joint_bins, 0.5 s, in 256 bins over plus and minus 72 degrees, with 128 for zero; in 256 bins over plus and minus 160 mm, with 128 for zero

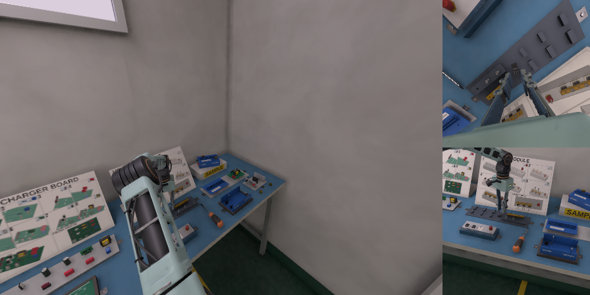R joints 22 62 -29 62 28 62 -9, 552 -379 902, 0 0 -100, 67 75 0, 24. Torso joints 400. Base. Camera -34 55 1569, 46 -78 -42, -86 -50 0

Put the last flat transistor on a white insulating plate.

128 129 128 128 128 127 128 44 128 128 128 128
